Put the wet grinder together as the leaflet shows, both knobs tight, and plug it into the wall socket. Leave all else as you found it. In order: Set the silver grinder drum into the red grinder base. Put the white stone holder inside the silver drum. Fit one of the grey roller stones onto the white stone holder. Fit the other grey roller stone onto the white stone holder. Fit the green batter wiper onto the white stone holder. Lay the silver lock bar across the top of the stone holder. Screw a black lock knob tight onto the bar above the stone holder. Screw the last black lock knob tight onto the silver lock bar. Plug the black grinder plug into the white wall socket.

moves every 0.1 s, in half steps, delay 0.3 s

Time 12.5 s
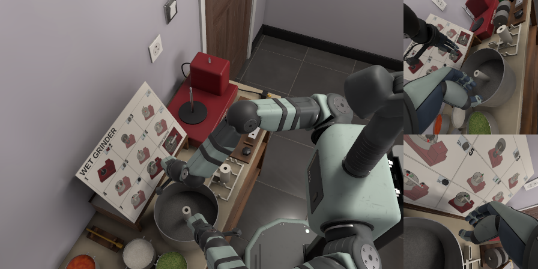C556 R460776388500600500450500587019t513524604i518555605m503558605r490557602e521686385 L490777337500600500550500413020t513476604i518445605m503443605r490442602e519680266

R503552501 L504552499
R503544501498500501500 L503546503
R503536501 L501538502
R503520501 L501522502
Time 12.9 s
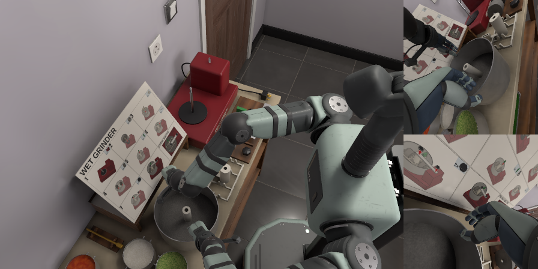C556 R459791387500600501450500587022t512522605i518556605m503557605r490557602e518700385 L490792337501600500550500413022t513478604i518443605m503443605r490443602e514691268

hold
hold
hold
hold
